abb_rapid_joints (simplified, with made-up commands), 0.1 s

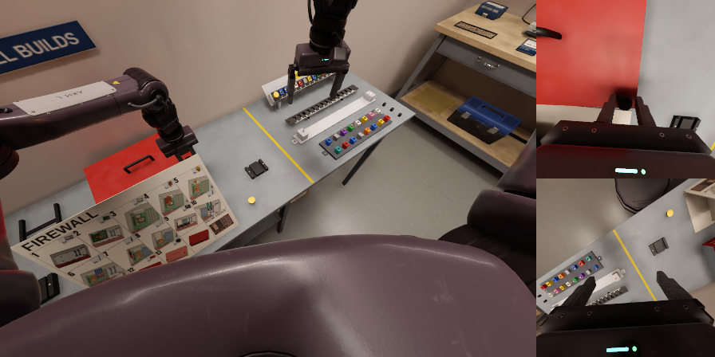R joints 135 27 -132 89 -73 39 143, 536 -202 340, 0 0 -100, 0 100 0, 110. L joints 93 33 -110 77 -73 6 -19, 557 211 113, 0 0 -100, 45 -89 0, 34. Torso joints 814. Base. Camera 122 -11 667, 48 -8 -87, -17 -99 0
T_ROB_R: MoveAbsJ [135.1,27.3,-132.0,88.9,-73.4,39.2,142.6], v10, fine, tool0;
T_ROB_R: g_MoveTo 110.0;
T_ROB_L: MoveAbsJ [92.9,33.3,-109.9,77.3,-72.6,6.0,-18.8], v10, fine, tool0;
T_ROB_L: g_MoveTo 34.1;
Set_torso [814.3];
Set_base [0.0,0.0,0.0];

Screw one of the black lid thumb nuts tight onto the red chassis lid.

T_ROB_R: MoveAbsJ [135.4,27.1,-132.2,88.9,-73.3,39.5,142.6], v20, fine, tool0;
T_ROB_L: MoveAbsJ [92.9,33.3,-109.7,77.2,-72.9,6.1,7.6], v10, fine, tool0;
Set_torso [813.2];
Set_base [0.0,-0.1,0.0];
